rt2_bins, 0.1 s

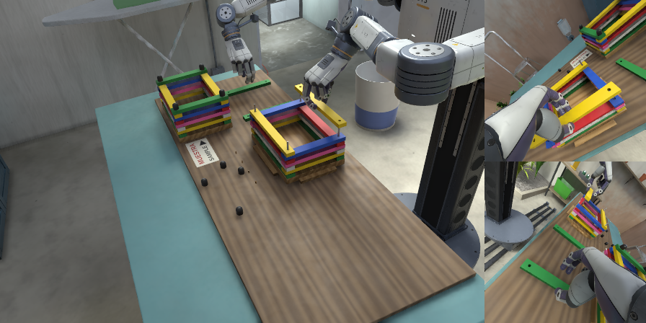R 420 -524 65, 0 0 -100, 9 100 0, 36, tips 15 21 124, 24 73 125, 6 72 125, -10 40 66, -21 39 59. L 408 -105 156, 0 1 -100, -99 11 0, 19, tips 15 -29 124, 24 -63 125, 7 -63 125, -10 -42 56, -22 -41 51. Base. Camera 999 694 756, -31 -72 -63, -88 46 -10

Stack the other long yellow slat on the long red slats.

0 128 128 128 128 128 128 158 128 128 128 128 128 128 128 128 128 128 128 128 128 128 128 128 128 122 128 128 128 244 128 128 128 128 128 128 128 128 128 128 128 128 128 128 128 128 128 128
